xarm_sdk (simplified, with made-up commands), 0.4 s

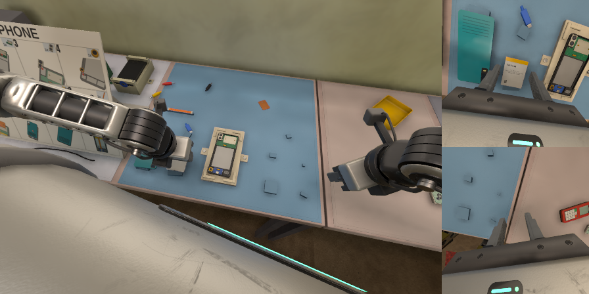R 361 -167 93, 30 5 -95, 62 -77 15, 40. L 283 225 35, 28 6 -96, 22 -98 0, 61. Base. Head 22 60. Camera 102 25 501, 46 19 -87, 38 -93 0
right.set_servo_cartesian([360.9, -167.2, 93.2, 170.9, -15.3, 41.6])
right.set_gripper_position(309)
left.set_servo_cartesian([283.3, 225.4, 34.7, 179.9, -16.4, 12.5])
left.set_gripper_position(474)
base.move(0.0, 0.0, 0.0)
head.move(22.0, 60.0)

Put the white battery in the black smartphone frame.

right.set_servo_cartesian([361.1, -167.1, 93.0, 170.9, -15.3, 41.6])
left.set_servo_cartesian([283.6, 226.0, 23.7, 179.9, -16.4, 12.5])
base.move(-0.2, 0.0, 0.0)
head.move(21.9, 59.9)
